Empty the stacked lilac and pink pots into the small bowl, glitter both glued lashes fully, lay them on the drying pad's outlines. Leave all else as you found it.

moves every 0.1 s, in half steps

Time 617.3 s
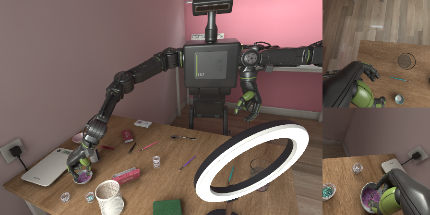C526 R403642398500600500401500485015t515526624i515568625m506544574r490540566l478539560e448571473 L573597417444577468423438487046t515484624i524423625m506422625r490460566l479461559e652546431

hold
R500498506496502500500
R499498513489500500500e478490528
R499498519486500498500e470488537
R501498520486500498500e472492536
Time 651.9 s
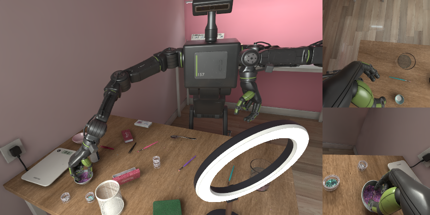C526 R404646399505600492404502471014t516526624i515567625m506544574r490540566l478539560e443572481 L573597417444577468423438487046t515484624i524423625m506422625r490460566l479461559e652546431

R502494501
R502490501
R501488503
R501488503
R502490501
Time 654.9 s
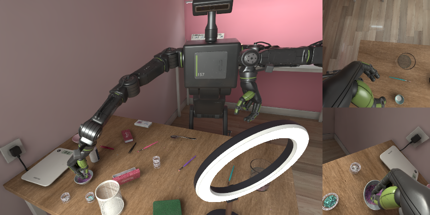C526 R405644397514599494401514509000t515540624i517552626m506544571r490541563l479540557e456574467 L573597417444577468423438487046t515484624i524423625m506422625r490460566l479461559e652546431

Ri501495498m500500498l500500499
Rr499500498l500500498
Rm500500498
Rt500504499
Ri500496499r500501499
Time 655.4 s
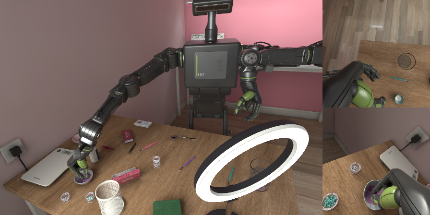C526 R405644397514599494401514509000t515541624i518552626m506544569r490540561l478540555e456574467 L573597417444577468423438487046t515484624i524423625m506422625r490460566l479461559e652546431

hold
R503498503
R503502503
R503504503
R504504502
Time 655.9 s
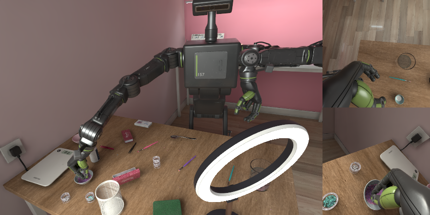C526 R405645397514599494401514509000t514541624i517552626m506544569r490541561l478540555e456574466 L573597417444577468423438487046t515484624i524423625m506422625r490460566l479461559e652546431

R502502501
R503500503t501503498
R502500505499502502500
R500500504
R501500503500500500500
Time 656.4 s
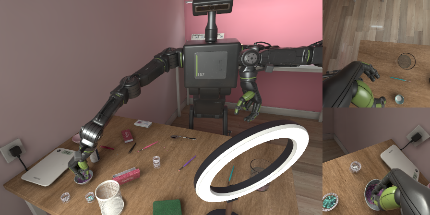C526 R405646397513599493401514510000t515540624i517552626m506544569r490541561l478540555e457575466 L573597417444577468423438487046t515484624i524423625m506422625r490460566l479461559e652546431

R504500502
hold
R503498503
hold
Ri501497499
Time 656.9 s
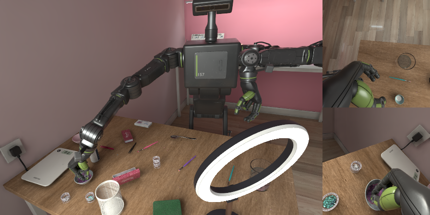C526 R405647397513599494401514509000t515540624i517552626m506544569r490541561l478540555e457576465 L573597417444577468423438487046t515484624i524423625m506422625r490460566l479461559e652546431

hold
hold
R501496503
R498496504
hold
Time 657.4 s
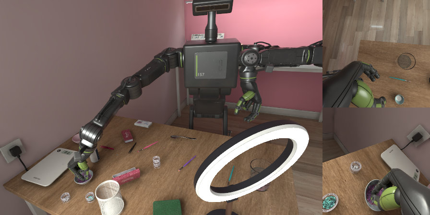C526 R405647397513599494401514509000t515540624i518552626m506544569r490541561l478540555e458576465 L573597417444577468423438487046t515484624i524423625m506422625r490460566l479461559e652546431

R498498504
hold
R498496504
R497496503t501511497i501490496
R497496503t503527488i504474486
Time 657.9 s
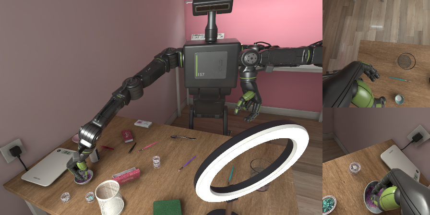C526 R404647398513599494401514509000t515540624i518551626m506544569r490541561l478540555e460577463 L573597417444577468423438487046t515484624i524423625m506422625r490460566l479461559e652546431

Rt506540476i508461473m500501498r500500498l500501498
Rt507540475i508460472m500500497r500501497l501501498
R505492504t509539476l501501498
R505490504t511527482i506476481m500500497r500501498l500501498
R502488505t511523486i504484487m500500498r500501498
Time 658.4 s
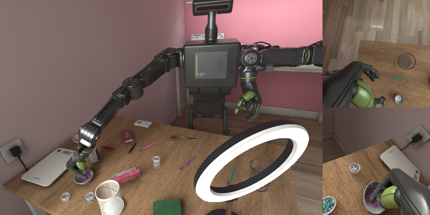C526 R403646398513599494401514509000t509557616i521530615m506545566r490542558l479541553e459576464 L573597417444577469423438487046t515484624i524423625m506422625r490460566l479461559e652546431

R503488503t510520488i504488490m500501497r500501497l500501498
R503488503t508513494i502494496l500501498
R503488503t506504498i501501501m500501497r500501498
Rt505495503i500509506r499501498l500501498
Rt504488505i499514507r499501498l500501498
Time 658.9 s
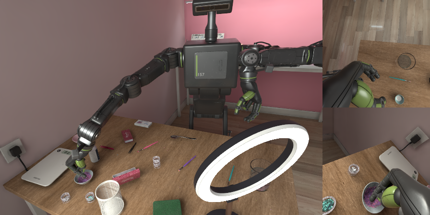C526 R404644398513599494401514509000t510558616i520533618m506548564r490543555l478542550e457575465 L573597417444577468423438487046t515484624i524423625m506422625r490460566l479461559e652546431

Rt504485506i500516507m501498499r500501500l500500499
Rt503486505m501496500r500499503l501498502
Rt502491503m500497502r500499502l501499502
R503496503499500502500t503490503i500510504m500498503
R504496506498500506500t503484504i500516505m500499506r500497503l501499504
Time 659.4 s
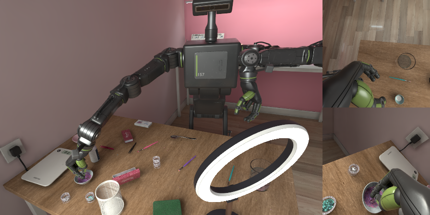C526 R404644398513599493401513509000t509547619i520545623m506544565r490543556l478542551e457574466 L573597417444577468423438487046t515484624i524423625m506422625r490460566l479461559e652546431

R503496510497502507500t503477503i499523504m500498508r500497506l501499505
R503498510496502509500t503480502i499521502m500499508r500498508l501498507
R501498507496502509500t501489501i498514500
R501498507497502507500i498505499m500501502l500499504
R503496508497502507500t501500501r500500502
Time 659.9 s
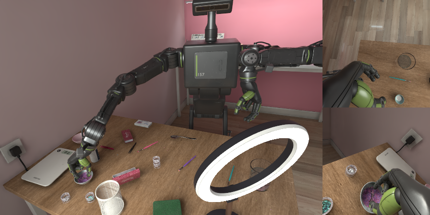C526 R403644399505599490401506511018t513524623i518570627m506543574r490540565l479539558e450573471 L573597417444577468423438487046t515484624i524423625m506422625r490460566l479461559e652546431

R503498508497500507500i498499499
R504498506498500506500t501501500i499499499
Rt501501500i499499499
hold
hold
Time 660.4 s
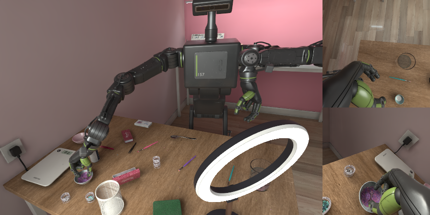C526 R403644400501599489401502511016t514525624i516568626m506544574r490540566l479539560e448573474 L573597417444577468423438487046t515484624i524423625m506422625r490460566l479461559e652546431

Rt501501500i499500500
hold
hold
hold
hold
Rt500500501
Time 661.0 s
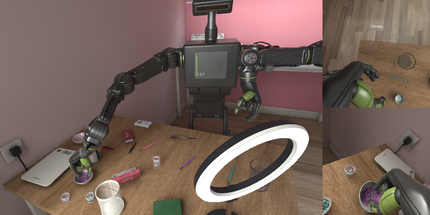C526 R404644400501599489401502511015t515526624i515568626m506544574r490540566l479539560e448573474 L573597417444577468423438487046t515484624i524423625m506422625r490460566l479461559e652546431

hold
hold
hold
hold
hold
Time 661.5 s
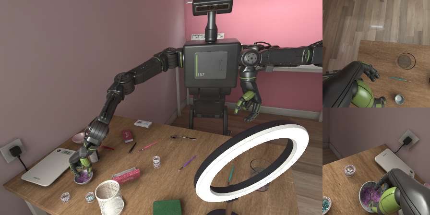C526 R404644400501599489401502511015t515526625i515568626m506544574r490540566l479539560e448573474 L573597417444577468423438487046t515484624i524423625m506422625r490460566l479461559e652546431

R501490503e500492494
R501482503501500503500
R504480500
R509486499502500501500
R509490499
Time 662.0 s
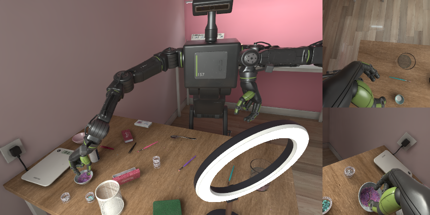C526 R404641399500600490401501511015t515526625i515568626m506544574r490540566l479539560e448571473 L573597417444577468423438487046t515484624i524423625m506422625r490460566l479461559e652546431

hold
hold
R501498503
hold
hold
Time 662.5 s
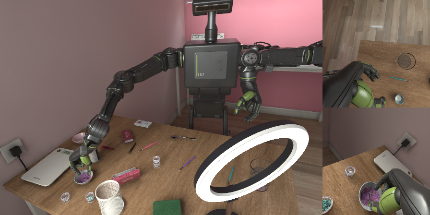C526 R405641399500600490401501511015t515526625i515568626m506544574r490540566l479539560e448570473 L573597417444577468423438487046t515484624i524423625m506422625r490460566l479461559e652546431

hold
R501498503
hold
hold
hold
R512494498503498499500t501493500i500508500
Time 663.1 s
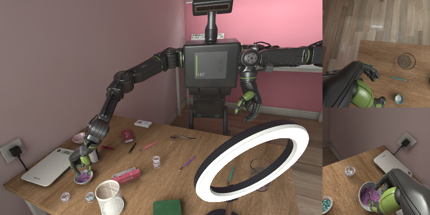C526 R405641399500600490401501511015t515526625i515568626m506544574r490540566l479539560e448571473 L573597417444577468423438487046t515484624i524423625m506422625r490460566l479461559e652546431

R521492496504496500500t501489500i500512500
R526492493504494502500t500490500
R527494492504494502500
R525498493506496500500i500501500
R519502495506496500500
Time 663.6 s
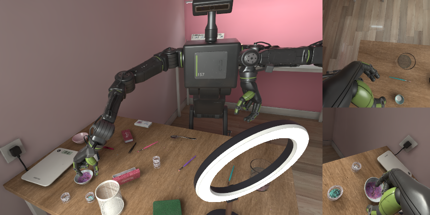C526 R411641397500600496400501506032t515515625i515580626m506544574r490540566l479539560e450570471 L573597417444577468423438487046t515484624i524423625m506422625r490460566l479461559e652546431

R514508497
R509510499
R504514502
R504514502
R504508502
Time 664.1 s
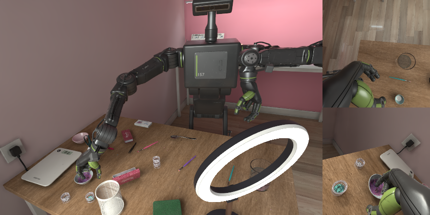C526 R413645397500600496400501506032t515515625i515580626m506544574r490540566l479539560e452572470 L573597417444577468423438487046t515484624i524423625m506422625r490460566l479461559e652546431

hold
hold
R501496503
R501498503
R499500502
R502504501502500501500
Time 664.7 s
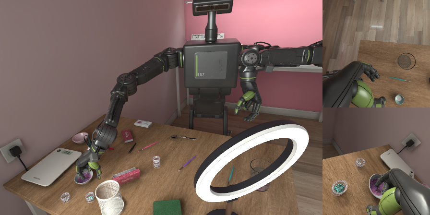C526 R412645397500600496400500506032t515515625i515580626m506544574r490540566l479539560e452573469 L573597417444577468423438487046t515484624i524423625m506422625r490460566l479461559e652546431

R502504501
R501502503
R501502503
R501502503
hold
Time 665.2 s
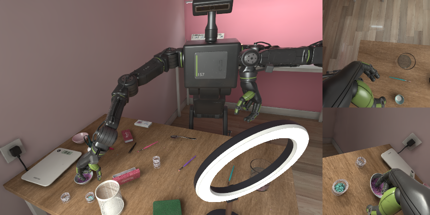C526 R412647397500600497400500506032t515515625i515580626m506544574r490540566l479539560e454574468 L573597417444577468423438487046t515484624i524423625m506422625r490460566l479461559e652546431

R502498501
R502500501
hold
R501498503499500502500
R501498503
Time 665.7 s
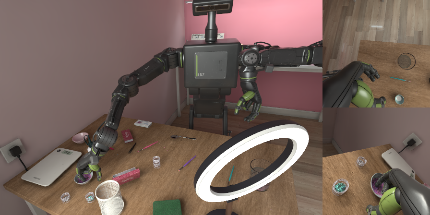C526 R412648396500600497400500506032t515515625i515580626m506544574r490540566l479539560e454574468 L573597417444577468423438487046t515484624i524423625m506422625r490460566l479461559e652546431

R501500503
hold
hold
hold
hold
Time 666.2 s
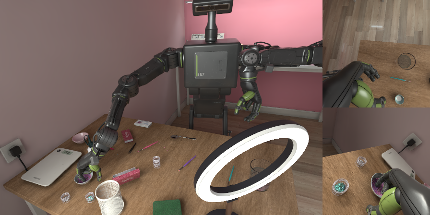C526 R412648397499600497400499506032t515515625i515580626m506544574r490540566l479539560e454575468 L573597417444577468423438487046t515484624i524423625m506422625r490460566l479461559e652546431

hold
hold
hold
hold
hold
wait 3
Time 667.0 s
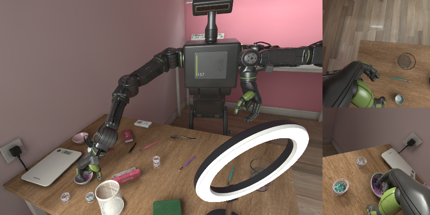C526 R412648396499600497400499506032t515515625i515580626m506544574r490540566l479539560e454575468 L573597417444577468423438487046t515484624i524423625m506422625r490460566l479461559e652546431

hold
R501496503
hold
R499496502
R499496502
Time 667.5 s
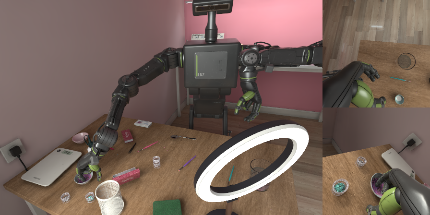C526 R412648397499600497400499506032t515515625i515580626m506544574r490540566l479539560e454575468 L573597417444577468423438487046t515484624i524423625m506422625r490460566l479461559e652546431

R499496502
R497496503
hold
R499496502
hold
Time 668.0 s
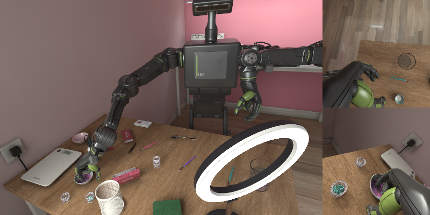C526 R411648397499600497400500506032t515515625i515580626m506544574r490540566l479539560e454575468 L573597417444577468423438487046t515484624i524423625m506422625r490460566l479461559e652546431

hold
hold
hold
hold
hold
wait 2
